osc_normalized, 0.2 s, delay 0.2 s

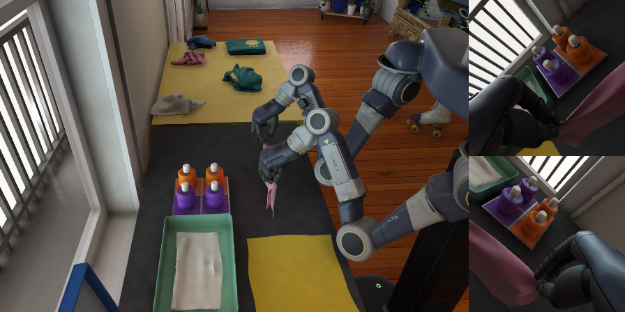R 433 -296 162, 0 0 -100, 99 16 0, 0, tips 16 39 123, 24 50 125, 7 51 124, -11 43 56, -22 42 51. L 432 -97 163, 0 0 -100, -99 14 0, 0, tips 14 -36 126, 24 -49 125, 6 -51 126, -10 -43 56, -22 -42 51. Base. Camera 579 713 848, -4 -80 -60, -100 5 0

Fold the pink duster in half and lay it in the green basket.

[0.020, 0.102, 0.010, 0.000, 0.000, 0.000, 1.00, 0.000, 0.000, 0.000, 0.000, 0.000, 0.000, 0.000, 0.000, 0.000, 0.000, 0.000, 0.000, 0.000, 0.000, 0.000, 0.020, 0.104, 0.012, 0.000, 0.000, 0.000, 1.00, 0.000, 0.000, 0.000, 0.000, 0.000, 0.000, 0.000, 0.000, 0.000, 0.000, 0.000, 0.000, 0.000, 0.000, 0.000, 0.000, 0.000, 0.000]
